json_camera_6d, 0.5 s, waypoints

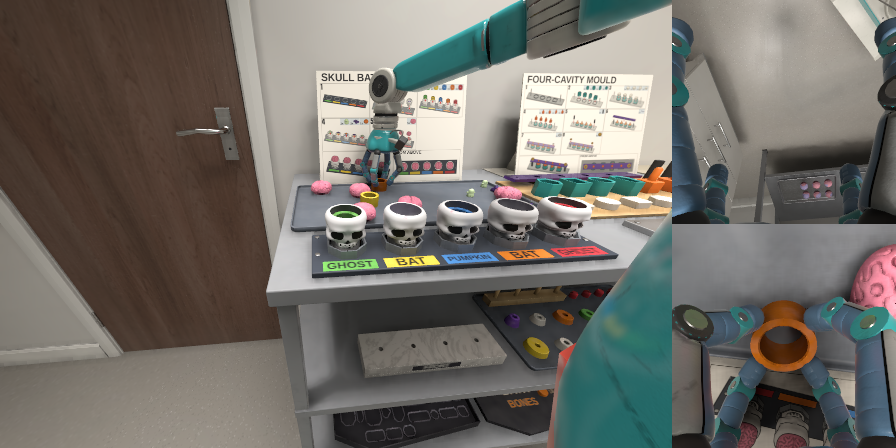R 118 -119 603, 0 88 47, -86 -24 44, 39, tips 0 -26 123, 26 0 122, 0 26 122, -26 0 123. L -489 1 -108, 0 88 48, 75 -32 58, 126, tips 0 73 123, 73 0 123, 0 -73 123, -73 0 123. Base. Head -41 29. Camera 215, 0 -88 -48
{"right": {"position": [0.118, -0.119, 0.603], "rotation": [-0.505, 0.405, -0.762, -0.863, -0.242, 0.444], "gripper": 0.039, "thumb": [0.000, -0.026, 0.123], "index": [0.026, 0.000, 0.122], "middle": [0.000, 0.026, 0.122], "ring": [-0.026, 0.000, 0.123]}, "left": {"position": [-0.489, 0.001, -0.108], "rotation": [-0.662, -0.357, 0.659, 0.750, -0.317, 0.581], "gripper": 0.126, "thumb": [0.000, 0.073, 0.123], "index": [0.073, 0.000, 0.123], "middle": [0.000, -0.073, 0.123], "ring": [-0.073, 0.000, 0.123]}, "base": [0.000, 0.000, 0.000], "head": [-0.722, 0.498]}

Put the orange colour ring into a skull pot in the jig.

{"right": {"position": [0.138, -0.159, 0.545], "rotation": [-0.504, 0.405, -0.763, -0.864, -0.243, 0.442], "gripper": 0.021, "thumb": [0.000, -0.017, 0.119], "index": [0.012, 0.000, 0.117], "middle": [0.000, 0.013, 0.118], "ring": [-0.012, 0.000, 0.117]}, "left": {"position": [-0.489, 0.001, -0.108], "rotation": [-0.662, -0.357, 0.659, 0.750, -0.317, 0.581], "gripper": 0.126, "thumb": [0.000, 0.073, 0.123], "index": [0.073, 0.000, 0.123], "middle": [0.000, -0.073, 0.123], "ring": [-0.073, 0.000, 0.123]}, "base": [0.000, 0.000, 0.000], "head": [-0.722, 0.498]}
